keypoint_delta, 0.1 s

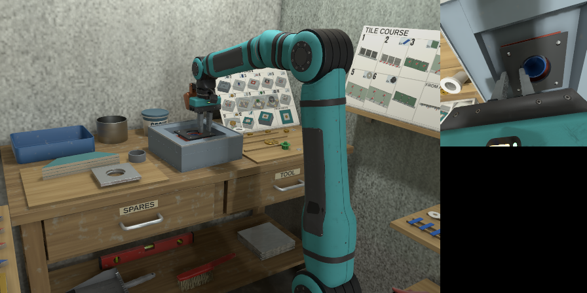R -43 424 1374, 0 100 0, -82 0 -57, 24. Camera 517, 1 34 94, 100 -3 0

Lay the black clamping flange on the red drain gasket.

R500507500493500494508500505
